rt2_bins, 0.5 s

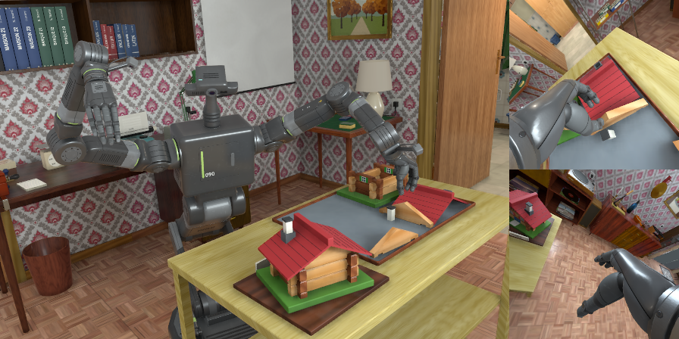R 433 -374 1207, 0 0 -100, 100 0 0, 96, tips 15 -12 123, 21 106 124, 4 106 125, -13 107 122, -28 104 102. L 544 489 911, -1 0 -100, 29 -96 0, 31, tips 15 -24 124, 24 -70 126, 6 -70 126, -10 -40 66, -21 -39 59. Base. Camera 1613 -444 1445, -89 34 -31, 38 92 -7

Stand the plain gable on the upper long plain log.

0 128 128 128 128 128 128 0 128 128 128 128 128 128 128 128 128 128 128 128 128 128 128 133 125 117 128 128 128 173 128 128 128 128 128 128 128 128 128 128 128 128 128 128 128 128 128 128
